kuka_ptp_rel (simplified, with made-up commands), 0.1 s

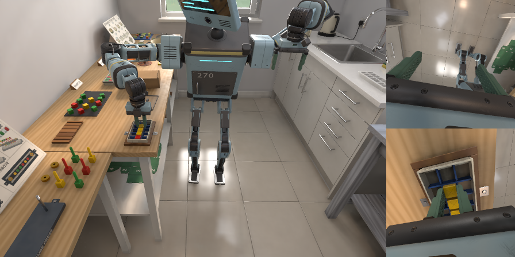R joints -46 116 65 109 -86 80 40, 468 -359 34, -2 -2 -100, -6 100 -1, 24. L joints 30 129 26 122 -43 90 -140, 332 320 299, 0 0 -100, 0 -100 0, 110. Torso joints 395. Base. Camera 1331 -52 675, -80 -5 -60, -6 100 1

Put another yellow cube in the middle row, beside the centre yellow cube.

R: GRIP(21.2)
